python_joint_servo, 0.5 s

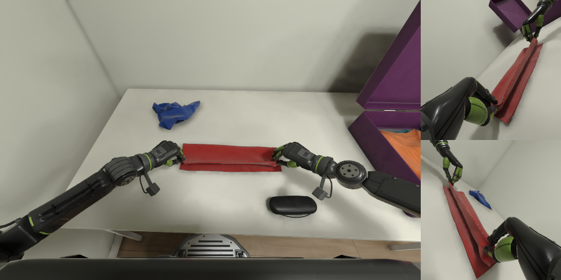R joints 14 80 -48 117 123 -4 -62, 412 -252 57, 34 28 -90, 66 61 44, 0, tips 15 38 125, 21 50 126, 7 50 126, -13 47 122, -28 49 109. L joints 11 52 -39 124 34 -32 14, 418 115 55, 31 -29 -90, -68 60 -43, 0, tips 17 -40 122, 22 -53 127, 5 -39 121, -12 -47 122, -28 -49 110. Torso joints 384. Base. Head 0 52. Camera 95 -1 586, 62 0 -79, 0 -100 0
right.servo_j([0.244, 1.397, -0.845, 2.037, 2.142, -0.069, -1.077])
right.gripper.move(0.000)
right.move_thumb(0.015, 0.038, 0.125)
right.move_index(0.021, 0.050, 0.126)
right.move_middle(0.007, 0.050, 0.126)
right.move_ring(-0.013, 0.047, 0.122)
right.move_little(-0.028, 0.049, 0.109)
left.servo_j([0.199, 0.901, -0.679, 2.160, 0.600, -0.563, 0.249])
left.gripper.move(0.000)
left.move_thumb(0.017, -0.040, 0.122)
left.move_index(0.022, -0.053, 0.127)
left.move_middle(0.005, -0.039, 0.121)
left.move_ring(-0.012, -0.047, 0.122)
left.move_little(-0.028, -0.049, 0.110)
torso.move(0.384)
base.move(0.000, 0.000, 0.000)
head.move(0.001, 0.906)

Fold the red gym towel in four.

right.servo_j([0.025, 1.314, -0.646, 1.986, 2.201, -0.114, -1.226])
right.move_thumb(0.020, 0.078, 0.102)
right.move_index(0.018, 0.027, 0.114)
right.move_middle(0.005, 0.037, 0.119)
right.move_little(-0.028, 0.050, 0.109)
left.servo_j([0.142, 0.882, -0.690, 2.112, 0.555, -0.485, 0.229])
left.move_thumb(0.020, -0.068, 0.106)
left.move_index(0.018, -0.027, 0.113)
left.move_middle(0.005, -0.036, 0.120)
left.move_ring(-0.012, -0.048, 0.122)
head.move(-0.001, 0.907)
